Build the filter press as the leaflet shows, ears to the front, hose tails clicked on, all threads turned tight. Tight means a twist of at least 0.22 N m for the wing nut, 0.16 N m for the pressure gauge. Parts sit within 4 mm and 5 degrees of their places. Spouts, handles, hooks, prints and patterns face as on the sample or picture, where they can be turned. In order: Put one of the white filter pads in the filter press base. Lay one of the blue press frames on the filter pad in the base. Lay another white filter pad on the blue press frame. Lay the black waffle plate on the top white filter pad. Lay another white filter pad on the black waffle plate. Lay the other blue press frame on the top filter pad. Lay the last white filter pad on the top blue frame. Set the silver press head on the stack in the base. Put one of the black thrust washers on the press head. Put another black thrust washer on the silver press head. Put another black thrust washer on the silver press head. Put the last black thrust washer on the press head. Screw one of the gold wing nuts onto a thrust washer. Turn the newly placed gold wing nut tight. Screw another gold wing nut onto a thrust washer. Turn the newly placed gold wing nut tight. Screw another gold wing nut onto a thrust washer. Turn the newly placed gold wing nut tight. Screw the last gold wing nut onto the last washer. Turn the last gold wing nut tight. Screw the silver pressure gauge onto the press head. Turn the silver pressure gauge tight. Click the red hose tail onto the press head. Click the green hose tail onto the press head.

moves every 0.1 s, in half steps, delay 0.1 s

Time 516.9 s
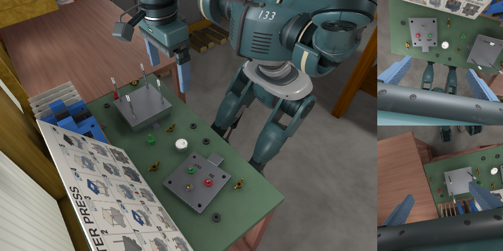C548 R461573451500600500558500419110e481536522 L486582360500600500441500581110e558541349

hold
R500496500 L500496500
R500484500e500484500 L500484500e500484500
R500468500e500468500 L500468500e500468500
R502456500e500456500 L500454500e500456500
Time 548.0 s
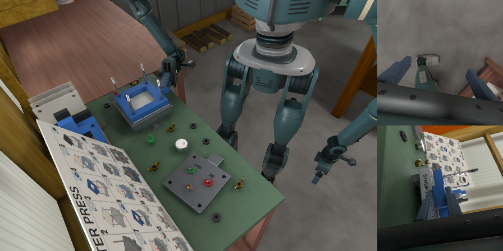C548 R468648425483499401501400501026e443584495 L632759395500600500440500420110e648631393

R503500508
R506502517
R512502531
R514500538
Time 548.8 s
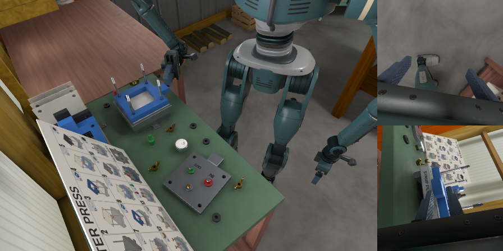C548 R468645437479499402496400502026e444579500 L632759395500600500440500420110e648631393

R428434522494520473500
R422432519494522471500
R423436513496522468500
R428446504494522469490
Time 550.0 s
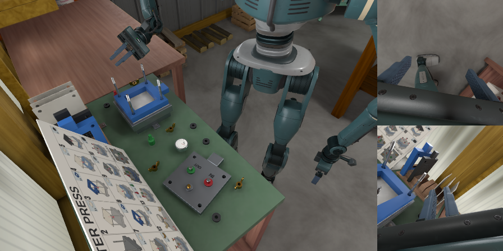C548 R424620432441516421442423528016e455549518 L632759395500600500440500420110e648631393

R440484474496522468500
R444486474496522468500
R450490473496522470500
R457496470496522470500
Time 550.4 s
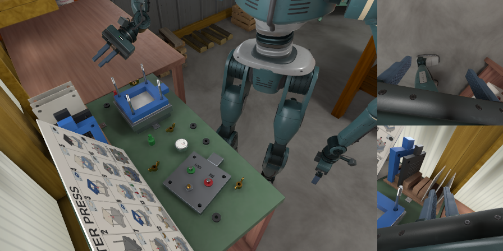C548 R412617427434527430432438540016e455549518 L632759395500600500440500420110e648631393

R463504469496522470500
R471510468496522468500
R473510467496522468500
R473510467496522470500
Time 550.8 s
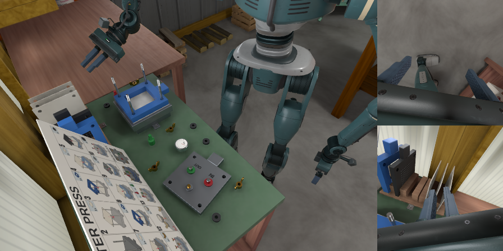C548 R405618420431540440428456554016e451553514 L632759395500600500440500420110e648631393

R475510467496522470500
R475512467496522468500
R475512467496522468500
R477510467496522470500
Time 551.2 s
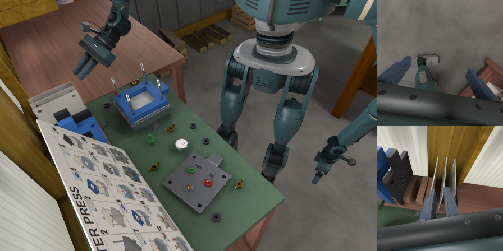C548 R399620413432553449430474566016e446559508 L632759395500600500440500420110e648631393

R479510467496520470500
R477510467494520471500
R479508469494520473500
R484506474497516476500
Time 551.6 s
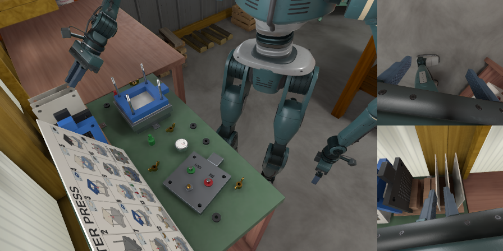C548 R395622406438565457437491577016e443566501 L632759395500600500440500420110e648631393

R487504480497512482500
R492504487498508488500
R495502493499506494500
R497502496499504496500
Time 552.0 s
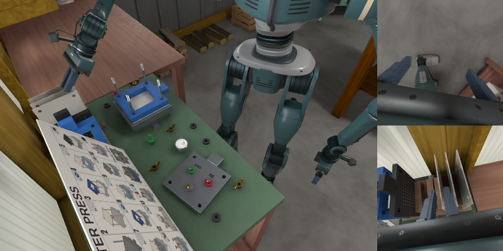C548 R393623403442571460442498581016e441570497 L632759395500600500440500420110e648631393

hold
hold
R500500500
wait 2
R495506497
R491514491
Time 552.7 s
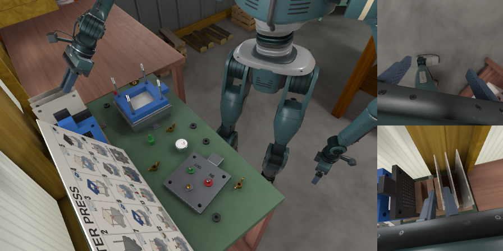C548 R392623402442571460442498582016e441570496 L632759395500600500440500420110e648631393

R484522486
R480526485500498500500
R478526485
R480524487
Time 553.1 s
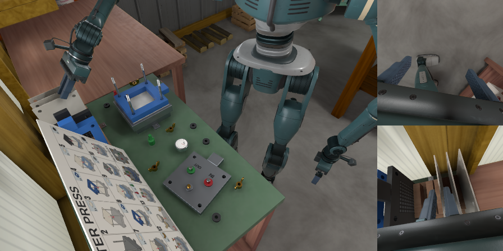C548 R388629399442571460442498581016e440574492 L632759395500600500440500420110e648631393

R486518488
R489514493
R493508497
hold
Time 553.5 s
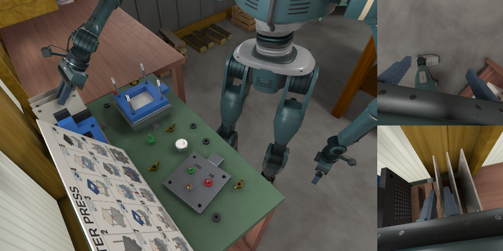C548 R386632398442571460442498581016e440576490 L632759395500600500440500420110e648631393

R500500498
R500500498500500500484
hold
hold
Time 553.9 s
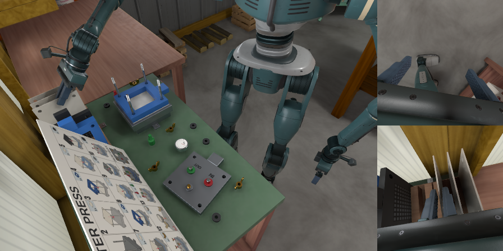C548 R386632397442571460442498581003e440576489 L632759395500600500440500420110e648631393

hold
R500498500
R500490500
R500480500
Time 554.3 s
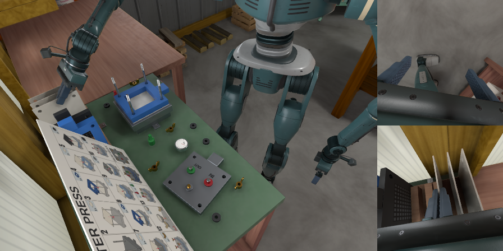C548 R386631397442571460442498581002e440576489 L632759395500600500440500420110e648631393

R500466502
R500454502
R500446498500498502500
R499440492501496506500
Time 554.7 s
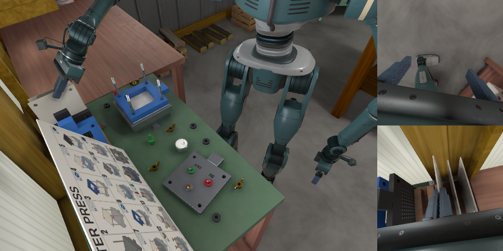C548 R386622397442571460441498581002e440574491 L632759395500600500440500420110e648631393

R497426482502490514500
R496412472503484522500
R497404466504480530500
R499404464504478532500
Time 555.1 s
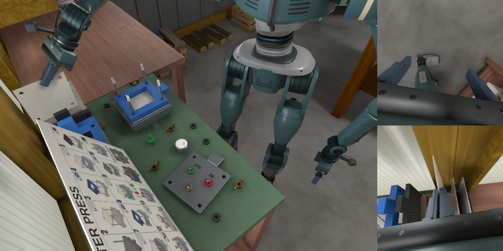C548 R385605392437563455434487574002e439572489 L632759395500600500440500420110e648631393

R501412467504478532500
R507424477504478532500
R519450493504476532500
R527472506503476534500
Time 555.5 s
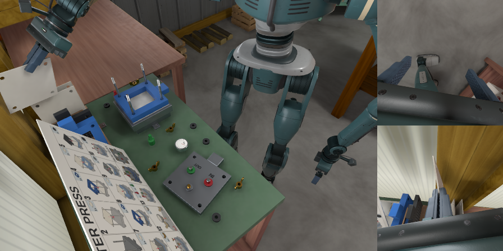C548 R387590388433552447428469562002e439571490 L632759395500600500440500420110e648631393

R535496519501476534500
R543514530504478532500
R547520534504478532500
R549520533504476532500
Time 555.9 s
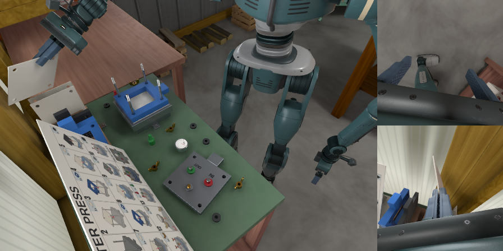C548 R396590393431536437429450549002e443564502 L632759395500600500440500420110e648631393

R549518531506476531500
R549518533506478531500e524470543
R549518533504478532500e524476539
R547516532504478532500
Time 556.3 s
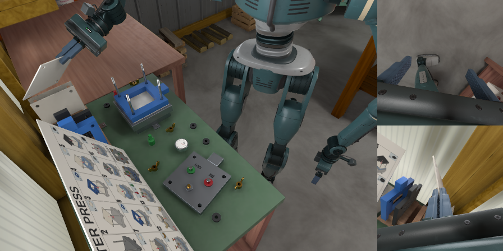C548 R406594400436524427435432535002e448558511 L632759395500600500440500420110e648631393

R549518531504476532500
R549520531504476532500
R551516531504476532500
R551516531505478534500
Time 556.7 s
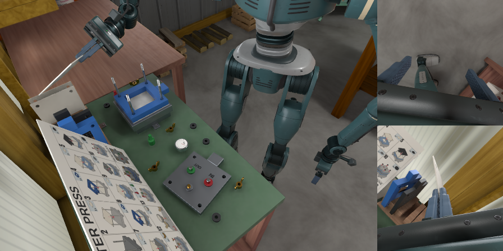C548 R417598406446513417447418521002e453554517 L632759395500600500440500420110e647631393

R551518533505478534500
R553520533504476532500
R553518533504476532500
R555520531504476532500
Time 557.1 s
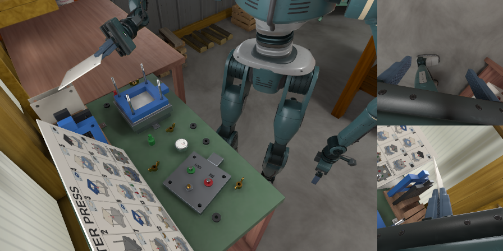C548 R428602414458505409465407511002e456551520 L632759395500600500440500420110e647631393

R559526530506478531500
R565532529504478530500
R574540524504480528500
R579548519504482526500
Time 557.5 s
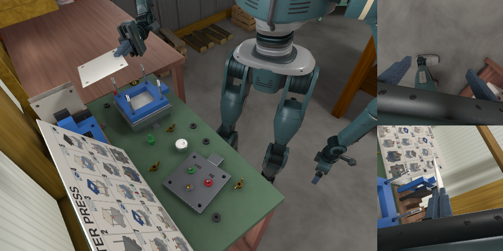C548 R442609420472501404485401503002e456550519 L632759395500600500440500420110e647631393

R575548516503484522500
R564542513503486518500
R550534509504490514500
R535524507503494510500
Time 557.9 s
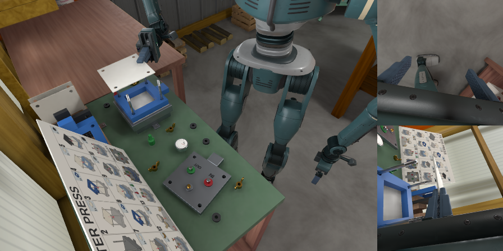C548 R456618423482500402498400500002e451555515 L632759395500600500440500420110e647631393

R521512503501496506500
R510506501
R504504499500498500500
R500502500
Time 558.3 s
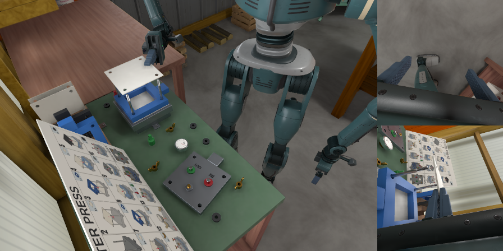C548 R459620423484500401500400500002e450556514 L632759395500600500440500420110e647631393

hold
hold
R500504500
R500508500
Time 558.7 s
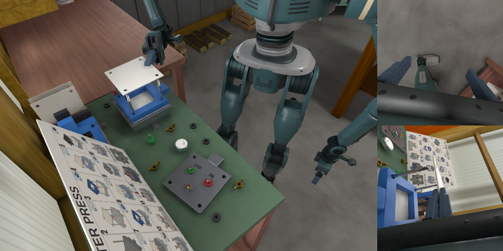C548 R459620423484500401500400500002e450556514 L632759395500600500440500420110e647631393

R500516500
R500524500
R500538500502500498500
R500550500505500493500
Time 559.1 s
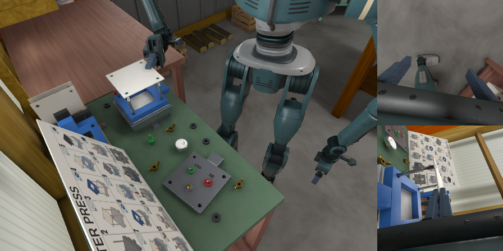C548 R459625423484501401500400499002e448560511 L632759395500600500440500420110e647631393

R500564500507500491500
R500570500509500489500
R500558500507500491500
R500540500505500495500
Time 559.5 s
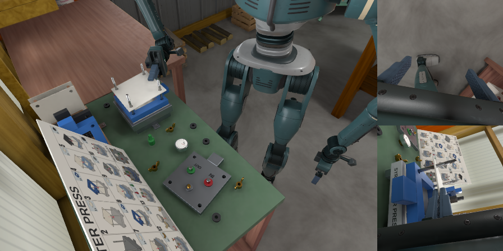C548 R459638423485506401493400495002e445569505 L632759395500600500440500420110e647631393

R500524500
R500512500
hold
hold
